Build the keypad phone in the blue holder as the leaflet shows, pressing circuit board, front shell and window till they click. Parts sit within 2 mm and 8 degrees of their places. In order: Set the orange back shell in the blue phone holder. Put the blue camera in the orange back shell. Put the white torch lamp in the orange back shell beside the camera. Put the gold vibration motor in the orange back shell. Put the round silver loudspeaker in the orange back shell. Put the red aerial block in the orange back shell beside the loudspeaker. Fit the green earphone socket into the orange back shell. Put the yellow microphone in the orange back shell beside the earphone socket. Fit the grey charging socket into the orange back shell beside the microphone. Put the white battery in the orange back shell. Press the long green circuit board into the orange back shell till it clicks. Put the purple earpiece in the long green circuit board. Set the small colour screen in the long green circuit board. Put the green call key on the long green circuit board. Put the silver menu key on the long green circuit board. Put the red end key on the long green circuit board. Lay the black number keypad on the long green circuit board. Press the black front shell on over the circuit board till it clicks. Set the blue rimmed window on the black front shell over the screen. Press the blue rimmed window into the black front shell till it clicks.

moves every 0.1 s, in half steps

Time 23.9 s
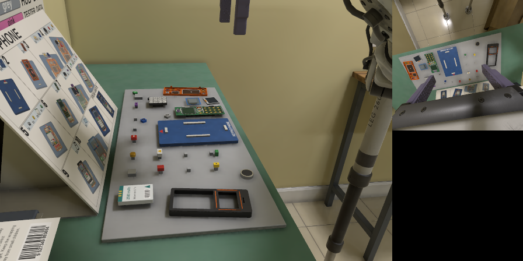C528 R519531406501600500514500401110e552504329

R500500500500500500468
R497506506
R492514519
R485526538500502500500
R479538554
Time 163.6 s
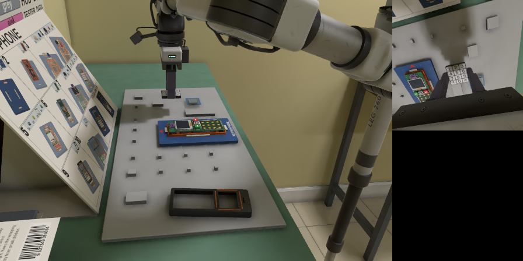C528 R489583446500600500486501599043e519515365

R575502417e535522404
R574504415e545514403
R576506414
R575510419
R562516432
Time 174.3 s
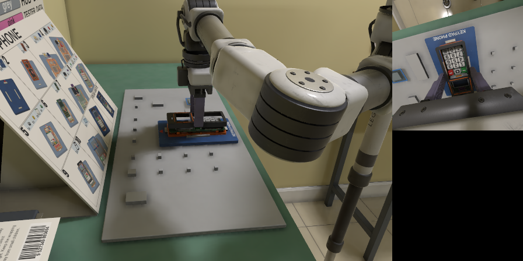C528 R504586419501600500514500401057e531541334

R500516500
R500516500502502500500
R500514500
R500510500
hold
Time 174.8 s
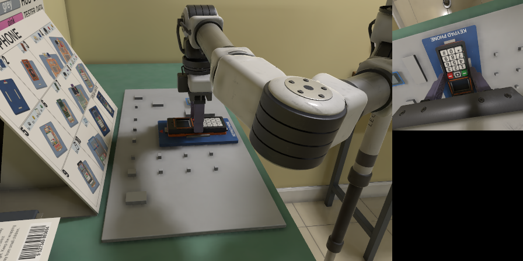C528 R504590419501600501513501401057e531543334

R500504500
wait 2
R500506500
R500510500
R500514500
R500518500
R500522500500500498500
R500524500
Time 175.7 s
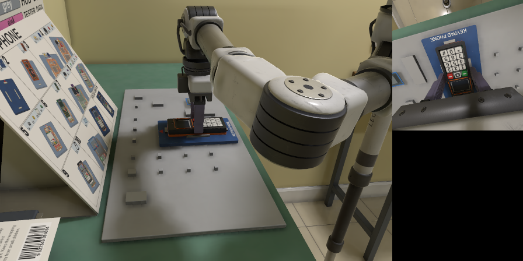C528 R504590419501600500513500401057e531543334

hold
hold
R500514500
R500506500
R500502500
R500500500500500500510
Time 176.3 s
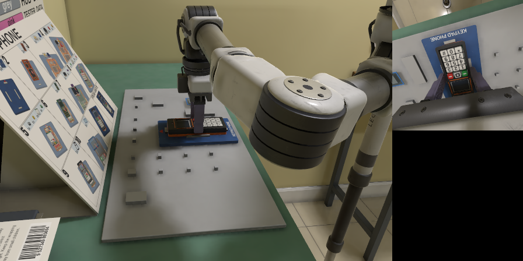C528 R504590419501600500513500401057e531543334

R500500500500500500503
hold
hold
hold
hold
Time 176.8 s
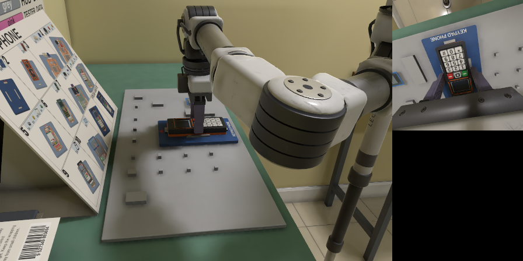C528 R504590419501600500513500401060e531543334

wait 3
R500492500
R500484502
R499476514
R499476532
R497480558
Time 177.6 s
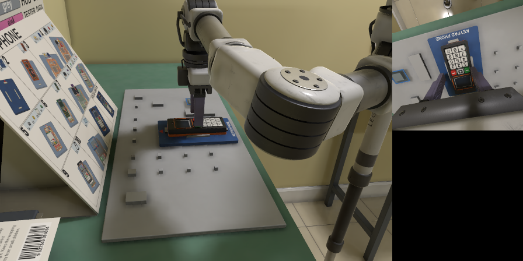C528 R504586422501600500513500401060e529541336

R497486579500498500496
R495492599
R494498611
R495508617
R495518613500500502500
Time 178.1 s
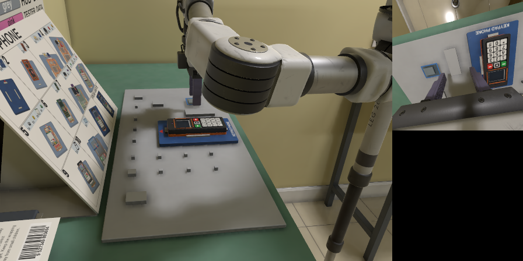C528 R503585446501600500514499401056e516537358

R495528595e468514583
R497532571
R498526542
R498514524
hold
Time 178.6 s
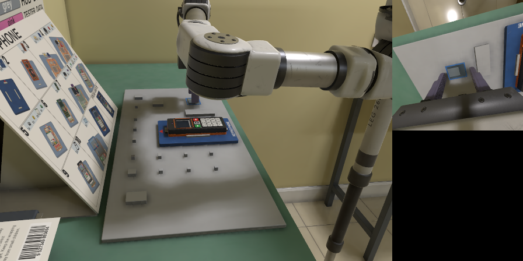C528 R502591462500600499514499401056e511539374

hold
R500502500
hold
hold
hold
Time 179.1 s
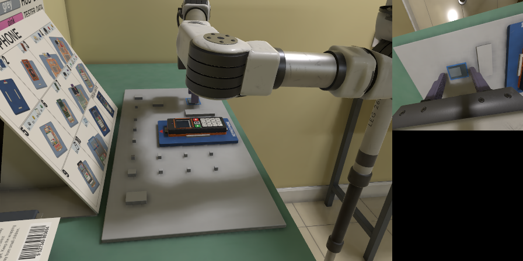C528 R502591463500600500514500401056e511539374

R500508500
R500514500
R500516500500500498500
R500510500
R500506500
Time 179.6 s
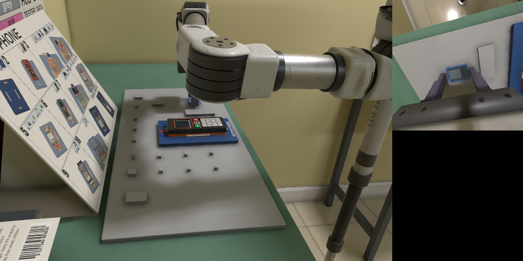C528 R502594463501600500514500401056e510541374

R500504500
hold
hold
R500500500500500500488
hold
hold
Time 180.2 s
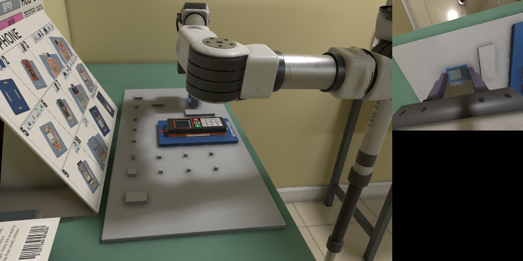C528 R502594463501600500514499401047e510541374

hold
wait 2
R500492500
R500482496
R498466484
R497454466
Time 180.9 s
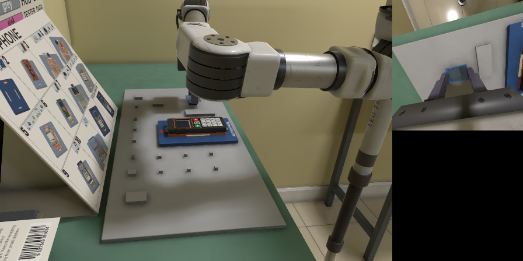C528 R502591462501600500514499401047e511539373

R493454442
R490466421
R487482401
R485494387
R485504379
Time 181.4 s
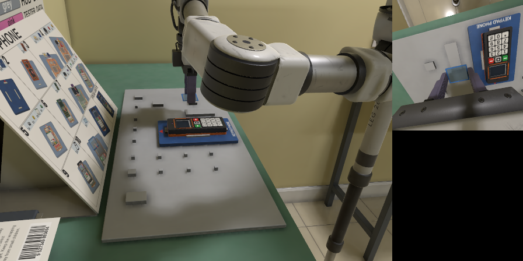C528 R499583441501600500514500401047e518537354

R485510383
R487516405e547522427
R491516429498502500500
R494514456
R496508476
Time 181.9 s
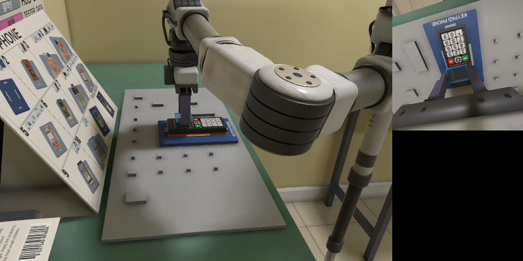C528 R497586419501600500513500401047e529541336

R499504490
hold
hold
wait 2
R500502500
R502504498502500498500
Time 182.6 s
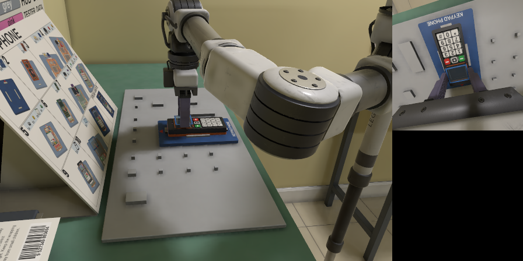C528 R497587418501600500513499401047e530541336

R502506498
R500506500
hold
R500504500
hold
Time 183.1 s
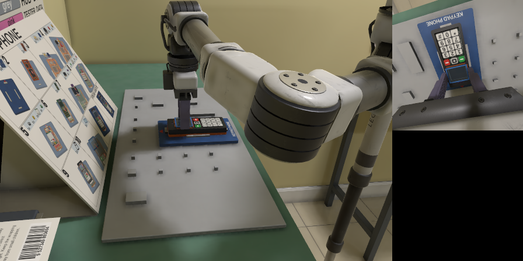C528 R497588418502600500513500401047e530542335

R500502500
hold
hold
R500500500500500500506
hold
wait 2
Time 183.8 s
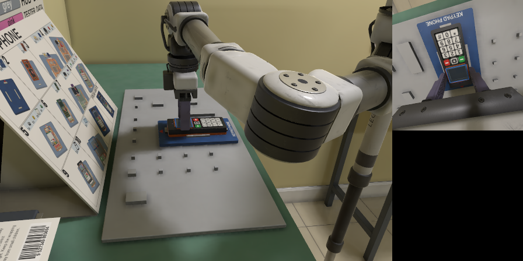C528 R497588418502600500513500401053e530542335

hold
hold
R500494500
R500490500500500500472
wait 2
R500500500
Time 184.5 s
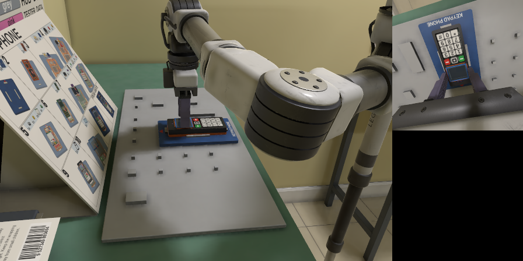C528 R497587418502600500513500401041e530541335

hold
hold
hold
R500504500
R500508500
R498510500
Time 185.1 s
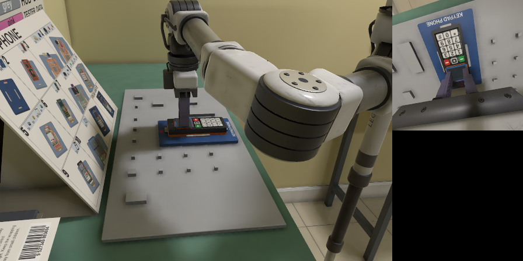C528 R497588418502600500513500401025e530542335

R498508502
R498510502
R500514502
R500518502
R500520500
hold
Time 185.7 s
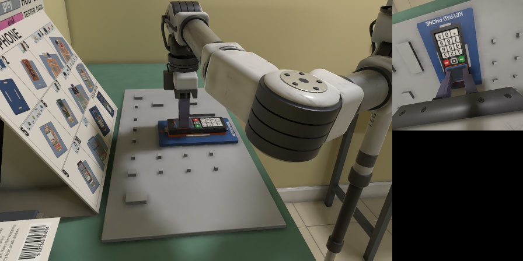C528 R497588418501600500513500401025e530542335

hold
R498512502
R498506502500500498540
R498496502500500498540
R500484502500500500540
R508460503500500500540e506454497
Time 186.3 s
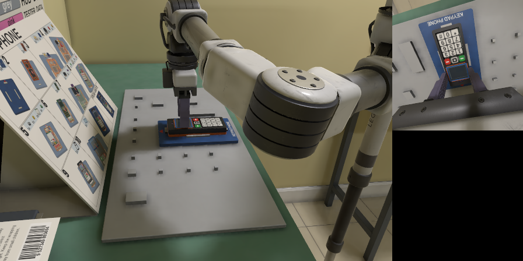C528 R497586418502600500513500401055e529541336

R518436502500500500532e512432495
R526414504
R528406503e514432501
R522426504e516434502
R514454503e516446500
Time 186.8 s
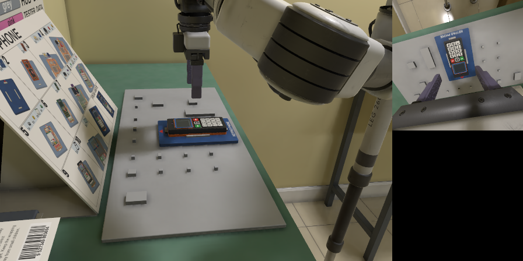C528 R503567419502600500513499401080e533524336

R506482501e510474499
hold
hold
hold
hold
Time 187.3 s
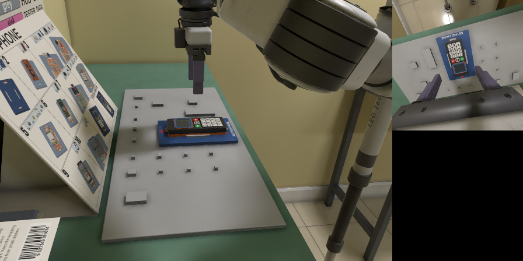C528 R503565419502600500513500401080e534521336

hold
hold
hold
hold
hold
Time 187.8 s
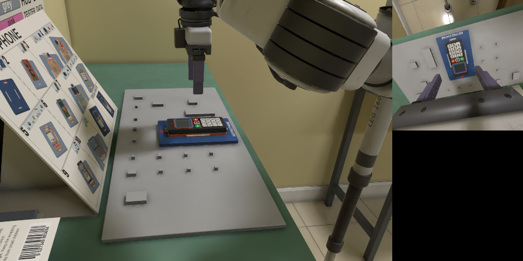C528 R503565419502600500513500401080e534521336

done
